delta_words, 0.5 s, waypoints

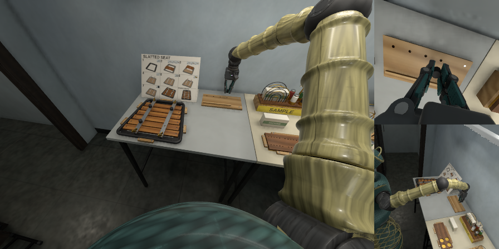R 286 506 853, 0 100 0, 98 0 -18, 18. Base. Head -18 45. Camera 592, 0 71 71, 100 0 0

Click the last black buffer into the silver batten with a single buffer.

R left 155 up 16 near 109 tipaway 0 close 18 B500500500 E501500
